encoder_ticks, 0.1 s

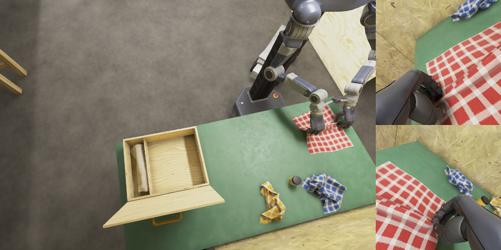R joints 20 12 -38 96 -1 -68 22, 506 -104 914, 2 8 -100, 100 1 2, 0, tips 15 47 122, 23 57 125, 4 55 125, -12 50 122, -27 52 109. L joints 49 42 -105 92 5 -61 73, 491 106 865, 4 -8 -100, -100 -9 -3, 22, tips 17 -34 121, 21 -69 124, 4 -74 124, -13 -74 122, -28 -77 109. Torso joints 695. Base. Camera 774 -943 2060, -38 9 -92, 23 97 0
2272,2186,1610,3140,2033,1276,2298,0,15,47,122,23,57,125,4,55,125,-12,50,122,-27,52,109,2601,2531,848,3096,2109,1359,2884,22,17,-34,121,21,-69,124,4,-74,124,-13,-74,122,-28,-77,109,695,0,0,2048

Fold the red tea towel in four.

2273,2186,1610,3140,2033,1276,2298,0,20,72,108,20,38,117,4,47,120,-12,50,122,-27,52,109,2602,2529,846,3095,2105,1360,2886,19,16,-32,122,21,-66,124,4,-69,124,-13,-66,122,-28,-69,109,695,0,0,2048
